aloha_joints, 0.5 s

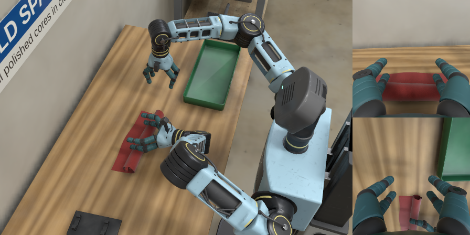R joints 117 44 -108 79 -72 95 32, 539 -270 91, 0 -1 -100, -100 -1 0, 67, tips 18 -42 131, 19 42 131, -19 42 131, -19 -41 131. L joints 122 -5 -129 111 -147 82 45, 540 -40 67, 98 -5 -20, -5 -100 -2, 96, tips 19 56 131, 19 -56 131, -19 -56 131, -19 56 131. Torso joints 564. Base. Camera 171 681 1156, 19 -59 -79, -95 -31 0
[2.136, -0.080, -2.251, 1.943, -2.561, 1.435, 0.780, 0.86, 0.019, 0.056, 0.131, 0.019, -0.056, 0.131, -0.019, -0.056, 0.131, -0.019, 0.056, 0.131, 2.034, 0.770, -1.888, 1.378, -1.260, 1.651, 0.561, 0.60, 0.018, -0.042, 0.131, 0.019, 0.042, 0.131, -0.019, 0.042, 0.131, -0.019, -0.041, 0.131, 0.564, 0.000, 0.000, 0.000]

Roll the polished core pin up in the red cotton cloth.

[2.114, -0.100, -2.262, 1.937, -2.568, 1.457, 0.797, 0.86, 0.019, 0.056, 0.131, 0.019, -0.056, 0.131, -0.019, -0.056, 0.131, -0.019, 0.056, 0.131, 2.034, 0.769, -1.888, 1.377, -1.260, 1.650, 0.561, 0.60, 0.018, -0.042, 0.131, 0.019, 0.042, 0.131, -0.019, 0.042, 0.131, -0.019, -0.042, 0.131, 0.564, 0.000, 0.000, 0.000]
